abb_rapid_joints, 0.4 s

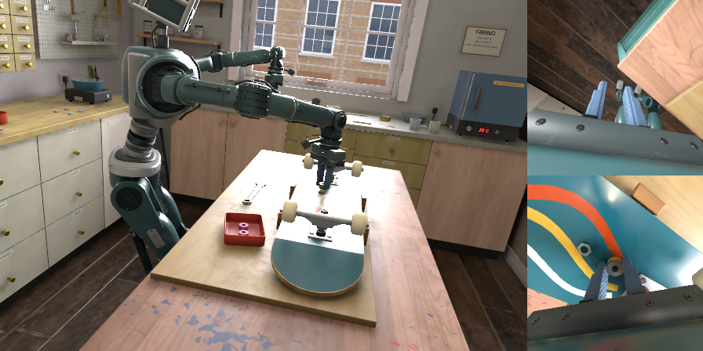R joints 95 51 -106 77 -84 79 5, 534 -348 79, 0 1 -100, -34 94 1, 24. L joints 100 51 -86 80 -86 103 -147, 519 329 233, -1 0 -100, 5 -100 0, 26. Torso joints 418. Base. Camera 48 -1445 492, 24 91 -32, 97 -22 10
T_ROB_R: MoveAbsJ [94.5,50.8,-105.7,77.1,-84.0,78.9,5.1], vmax, fine, tool0;
T_ROB_R: g_MoveTo 23.9;
T_ROB_L: MoveAbsJ [100.2,50.9,-85.8,80.1,-85.5,103.4,-147.3], vmax, fine, tool0;
T_ROB_L: g_MoveTo 25.9;
Set_torso [417.6];
Set_base [0.0,0.0,0.0];

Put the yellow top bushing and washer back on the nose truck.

T_ROB_R: MoveAbsJ [97.1,50.9,-104.4,77.4,-83.2,82.6,-0.8], vmax, fine, tool0;
T_ROB_R: g_MoveTo 0.1;
T_ROB_L: MoveAbsJ [100.2,50.9,-85.8,80.2,-85.6,103.3,-147.3], vmax, fine, tool0;
Set_base [0.0,-0.1,0.0];
